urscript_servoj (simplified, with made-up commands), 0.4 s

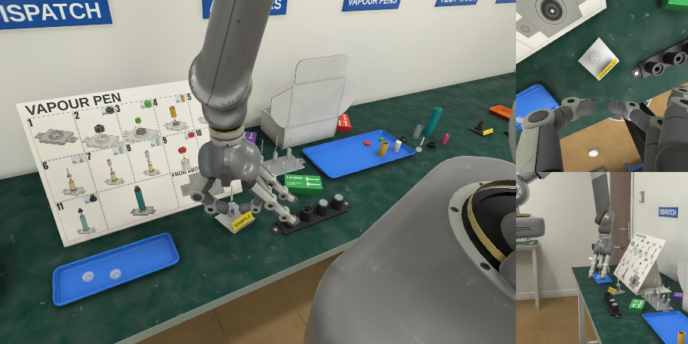R joints 16 45 14 125 142 -22 -3, 461 -36 894, -5 -5 -100, -71 -70 7, 19, tips 0 -23 158, 30 119 162, 0 20 161, -30 119 162. Torso joints 907. Camera 111 259 1354, 55 -56 -61, -68 -73 6
servoj([0.2780, 0.7771, 0.2453, 2.1743, 2.4837, -0.3923, -0.0459])
rq_move(223)
set_thumb([0.000, -0.023, 0.158])
set_index([0.030, 0.119, 0.162])
set_middle([0.000, 0.020, 0.161])
set_ring([-0.030, 0.119, 0.162])
set_torso([0.907])

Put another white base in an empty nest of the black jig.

servoj([0.1576, 0.8374, 0.3587, 2.0543, 2.5172, -0.5289, 0.2167])
rq_move(222)
set_index([0.030, 0.122, 0.159])
set_ring([-0.030, 0.122, 0.159])
